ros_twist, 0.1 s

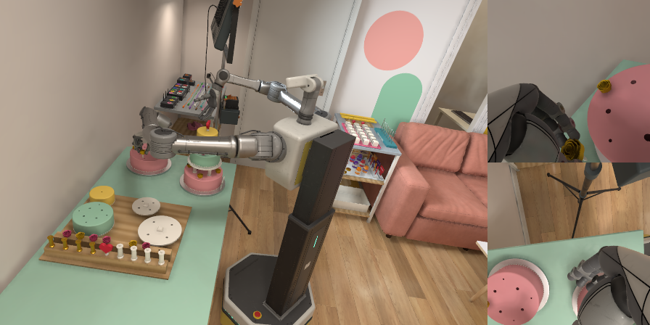R 703 72 340, 7 91 -41, -3 -41 -91, 104, tips 9 -10 133, 25 112 135, 6 113 135, -11 113 131. L 707 417 161, 3 2 -100, -91 -41 -3, 22, tips 15 -31 134, 26 -68 135, 6 -69 135, -11 -46 60. Base. Camera -629 1175 1027, 56 -66 -50, -70 -70 15

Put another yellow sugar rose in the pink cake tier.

right_twist: {linear: {x: 0.004, y: -0.002, z: -0.002}, angular: {x: 0.00, y: 0.00, z: 0.00}}
right_gripper: {position: 0.104}
right_thumb: {thumb_x: 0.000, thumb_y: 0.000, thumb_z: 0.000}
right_index: {index_x: 0.000, index_y: 0.000, index_z: 0.000}
right_middle: {middle_x: 0.000, middle_y: 0.000, middle_z: 0.000}
right_ring: {ring_x: 0.000, ring_y: 0.000, ring_z: 0.000}
left_twist: {linear: {x: 0.077, y: -0.063, z: -0.064}, angular: {x: 0.01, y: 0.00, z: -0.18}}
left_gripper: {position: 0.007}
left_thumb: {thumb_x: 0.000, thumb_y: 0.000, thumb_z: 0.000}
left_index: {index_x: 0.000, index_y: 0.000, index_z: 0.000}
left_middle: {middle_x: 0.000, middle_y: 0.000, middle_z: 0.000}
left_ring: {ring_x: 0.000, ring_y: 0.000, ring_z: 0.000}
cmd_vel: {linear: {x: 0.000, y: 0.000}, angular: {z: 0.00}}
